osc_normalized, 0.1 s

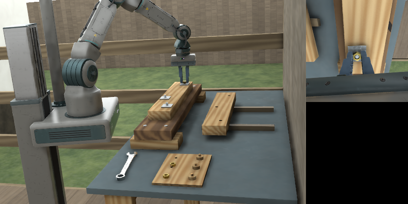R 478 311 135, 0 0 -100, -99 15 0, 17. Base. Camera 403 -1550 553, -4 96 -27, 100 2 -8

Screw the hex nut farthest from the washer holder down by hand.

[0.000, 0.000, 0.000, 0.000, 0.000, 0.000, 0.77, 0.000, 0.000, 0.000]
